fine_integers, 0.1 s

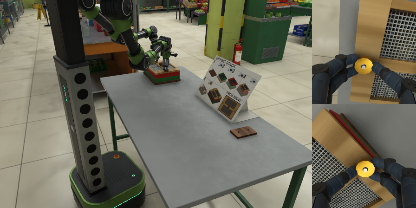R 609 65 111, 0 1 -100, -78 -63 -1, 19, tips 0 -18 144, 12 22 146, -12 14 145. L 666 287 112, 0 0 -100, -20 -98 0, 19, tips 0 20 144, 12 -17 146, -12 -15 146. Base. Camera -498 -1351 746, 51 72 -46, 81 -58 -1
60863,6539,11112,-28307,13460,-7,1900,0,-1794,14368,1152,2199,14637,-1152,1432,14473,66599,28727,11187,-31260,3097,-76,1923,0,1994,14432,1151,-1744,14590,-1152,-1534,14576,0,0,0

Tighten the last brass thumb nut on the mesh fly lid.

61075,6356,11130,-28635,12782,3,1691,0,-1797,14369,1151,2206,14642,-1152,1435,14475,66731,28606,10968,-31330,2415,-62,1710,0,1999,14430,1151,-1743,14590,-1151,-1534,14576,-5,7,7
